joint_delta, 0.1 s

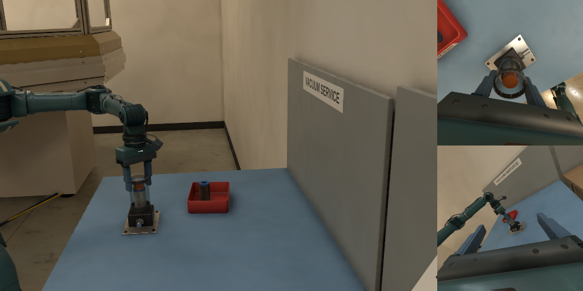R joints 11 17 -11 141 -124 61 11, 398 -40 284, 56 83 -8, 74 -54 -40, 110. L joints 86 55 -87 84 88 -89 -165, 515 343 128, 0 0 -100, -24 -97 0, 57. Torso joints 398. Base. Camera 1398 -575 596, -52 81 -27, 84 54 -3

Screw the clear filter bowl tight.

L501500501501500499510515 B500500500
